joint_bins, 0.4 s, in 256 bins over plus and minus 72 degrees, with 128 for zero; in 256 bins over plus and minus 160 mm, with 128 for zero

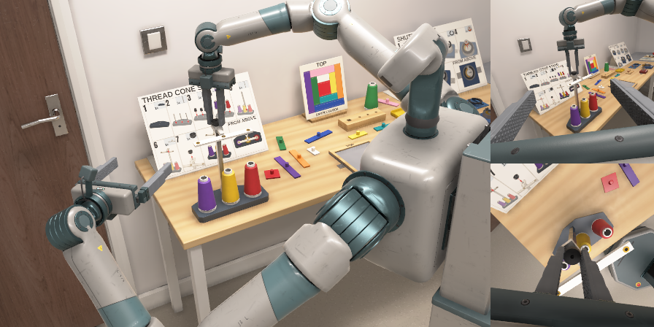R joints 120 10 -124 66 -51 80 116, 716 -74 286, 1 0 -100, -95 -30 -1, 27. L joints 32 45 18 106 -63 83 -30, 557 340 395, 36 -93 -9, -93 -37 3, 128. Torso joints 630. Base. Camera -315 947 1019, 57 -63 -52, -76 -64 -6

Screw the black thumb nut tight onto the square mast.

128 128 128 127 128 129 128 120 128 128 128 128 128 128 128 255 128 128 128 128
